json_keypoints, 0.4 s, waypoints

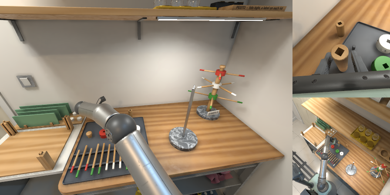R 687 255 82, 44 -63 -64, -82 -57 0, 46. Base. Head -9 30. Camera 22 136 600, 85 -13 -51, -15 -99 0
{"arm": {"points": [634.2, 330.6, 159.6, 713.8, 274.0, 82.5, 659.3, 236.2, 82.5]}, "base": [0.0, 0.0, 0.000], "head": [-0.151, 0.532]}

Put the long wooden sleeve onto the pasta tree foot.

{"arm": {"points": [634.2, 330.4, 163.8, 702.4, 266.0, 86.5, 670.7, 244.0, 86.5]}, "base": [0.0, -0.2, 0.000]}
